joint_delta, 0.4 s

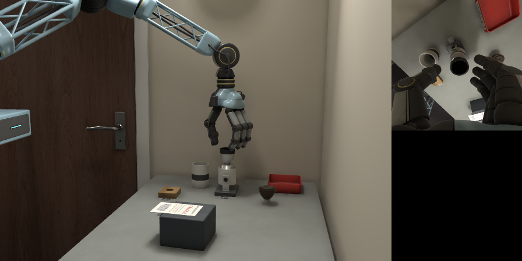R joints -51 55 -34 75 32 59 46, 756 421 1015, 1 0 -100, 82 -57 1, 74, tips 0 -49 175, 30 47 178, 0 48 178, -30 47 178. Torso joints 596. Camera 858 -1001 1272, -14 98 -15, 99 14 0

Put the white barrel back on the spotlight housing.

R507458563533431479231502t500498500i500501500m500501500r500501500 T501
